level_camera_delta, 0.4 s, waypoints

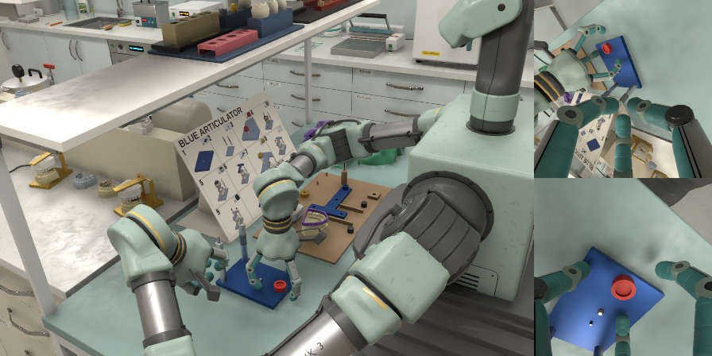R -13 732 845, -1 100 -2, -47 -2 -88, 80, tips 0 -48 146, 42 24 147, -42 24 146. L -138 578 716, 27 74 61, -31 67 -68, 12, tips 0 14 147, 12 -7 146, -12 -7 147. Base. Camera 763, -3 48 88, 100 6 0

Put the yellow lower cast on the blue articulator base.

R501486501501500499501t500500500i501500500m500500500 L500500500500501500501t500501500i500500500m500500500 B500500500
